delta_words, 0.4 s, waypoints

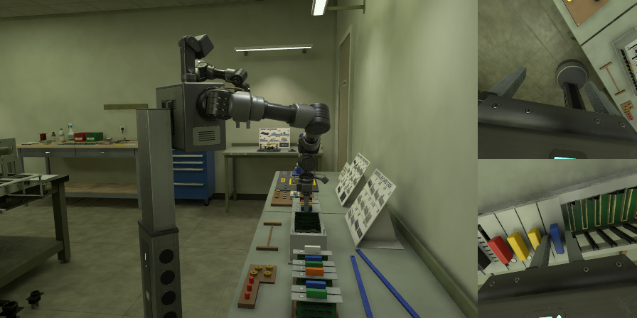R 301 475 1638, 0 100 0, -16 0 -99, 28. L 21 127 2139, 0 100 0, 49 0 -87, 110. Base. Camera 605, 0 15 99, 100 2 0

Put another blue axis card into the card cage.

R left 1 up 30 near 7 L right 0 B500500500
